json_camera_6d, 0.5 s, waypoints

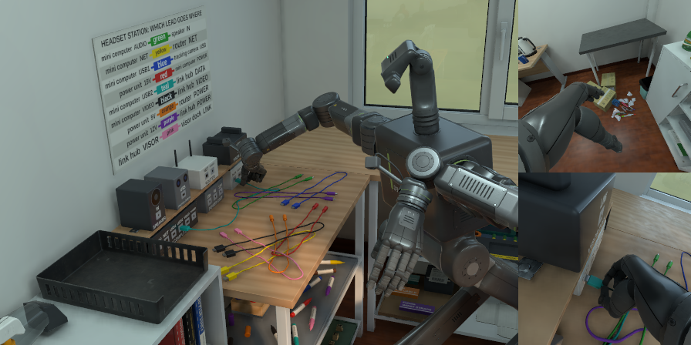R -53 46 2239, -30 82 49, 47 -32 82, 0, tips 17 39 107, 19 53 108, 6 45 62, -10 43 56, -22 42 51. L 226 188 1185, -35 83 43, 19 -38 90, 96, tips 15 12 123, 21 -106 124, 4 -106 125, -13 -107 122, -28 -104 102. Base. Camera 907, -6 -92 -38
{"right": {"position": [-0.053, 0.046, 2.239], "rotation": [-0.828, -0.478, 0.291, 0.473, -0.318, 0.822], "gripper": 0.000, "thumb": [0.017, 0.039, 0.107], "index": [0.019, 0.053, 0.108], "middle": [0.006, 0.045, 0.062], "ring": [-0.010, 0.043, 0.056], "little": [-0.022, 0.042, 0.051]}, "left": {"position": [0.226, 0.188, 1.185], "rotation": [-0.918, -0.397, 0.024, 0.190, -0.384, 0.903], "gripper": 0.096, "thumb": [0.015, 0.012, 0.123], "index": [0.021, -0.106, 0.124], "middle": [0.004, -0.106, 0.125], "ring": [-0.013, -0.107, 0.122], "little": [-0.028, -0.104, 0.102]}, "base": [0.000, 0.000, 0.000]}

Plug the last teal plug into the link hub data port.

{"right": {"position": [-0.057, 0.034, 2.237], "rotation": [-0.826, -0.488, 0.283, 0.461, -0.294, 0.837], "gripper": 0.000, "thumb": [0.023, 0.068, 0.082], "index": [0.026, 0.026, 0.083], "middle": [0.006, 0.045, 0.062], "ring": [-0.010, 0.043, 0.056], "little": [-0.021, 0.041, 0.051]}, "left": {"position": [0.226, 0.188, 1.185], "rotation": [-0.918, -0.396, 0.023, 0.190, -0.387, 0.902], "gripper": 0.096, "thumb": [0.015, 0.012, 0.123], "index": [0.021, -0.106, 0.124], "middle": [0.004, -0.106, 0.125], "ring": [-0.013, -0.107, 0.122], "little": [-0.028, -0.104, 0.102]}, "base": [0.000, 0.000, 0.000]}
